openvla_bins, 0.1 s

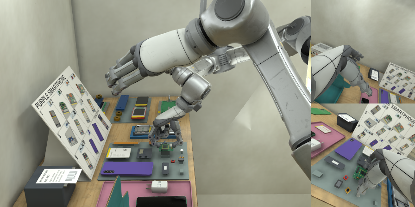R 34 150 1300, 1 97 25, -100 0 5, 25, tips 15 21 122, 17 76 124, 7 48 70, -11 45 62. L -30 -63 749, -31 33 89, 88 -24 40, 104, tips 9 10 133, 25 -112 135, 7 -113 135, -11 -113 131. Base. Camera 653, -4 -93 -36

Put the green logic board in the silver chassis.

126 124 129 128 128 128 25 128 128 128 128 128 128 128 128 128 128 128 128 128 128 128 128 128 128 255 128 128 128 128 128 128 128 128 128 128 128 128 128 128 128
